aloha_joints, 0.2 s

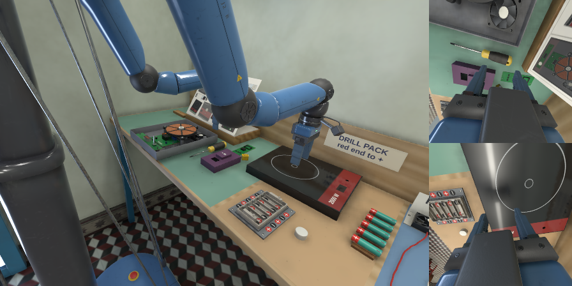R joints 6 21 78 0 -99 -100, 560 -268 971, 0 0 -100, 100 8 0, 60. L joints -14 18 82 0 -100 109, 531 104 970, -1 1 -100, 100 8 -1, 60. Torso joints 845. Base. Camera -77 -531 1295, 61 67 -43, 76 -65 7
[-0.245, 0.310, 1.437, -0.004, -1.754, 1.896, 0.64, 0.107, 0.358, 1.368, -0.003, -1.723, -1.753, 0.64, 0.845, 0.000, 0.000, 0.000]

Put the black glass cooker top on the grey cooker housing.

[-0.244, 0.308, 1.441, -0.003, -1.755, 1.895, 0.64, 0.105, 0.356, 1.372, -0.004, -1.725, -1.752, 0.64, 0.845, 0.027, -0.052, -0.001]
